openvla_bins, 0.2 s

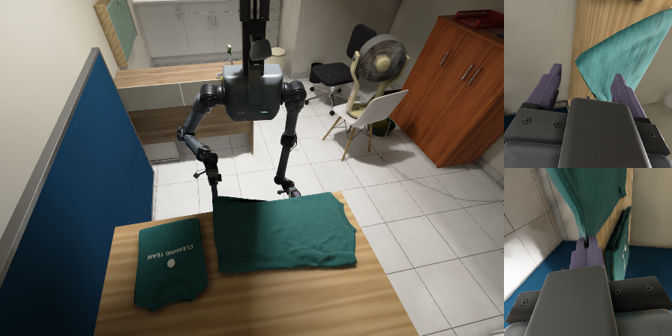R -189 147 1251, 18 94 -29, 9 -31 -95, 4. L 292 225 1519, 18 46 -87, -6 -88 -48, 74. Base. Camera 1838, 1 -67 -75

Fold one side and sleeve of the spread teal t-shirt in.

128 128 128 128 128 128 13 125 137 118 116 130 127 199 128 128 128
